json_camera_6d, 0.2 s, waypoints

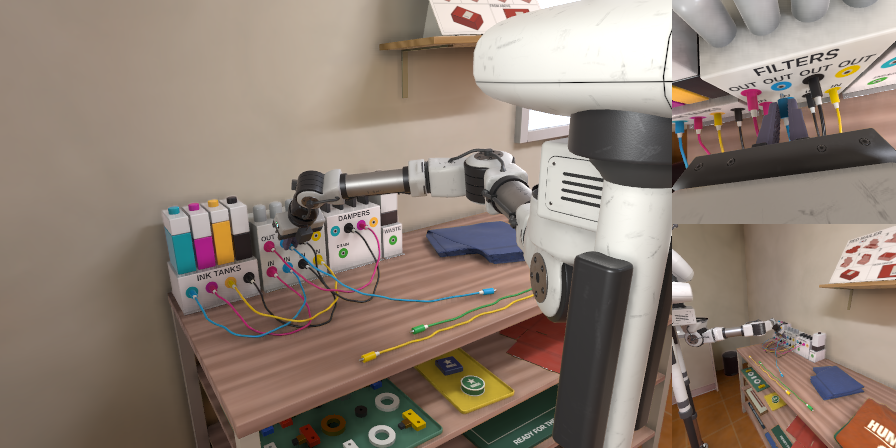R -114 49 1190, -28 55 79, 87 -20 45, 13. Base. Camera 532, -6 -95 -31
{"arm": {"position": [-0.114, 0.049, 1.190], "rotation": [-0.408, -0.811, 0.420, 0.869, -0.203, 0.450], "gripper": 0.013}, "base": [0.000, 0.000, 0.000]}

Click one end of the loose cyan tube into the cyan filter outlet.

{"arm": {"position": [-0.115, 0.049, 1.193], "rotation": [-0.404, -0.811, 0.423, 0.871, -0.201, 0.448], "gripper": 0.000}, "base": [0.000, 0.000, 0.000]}
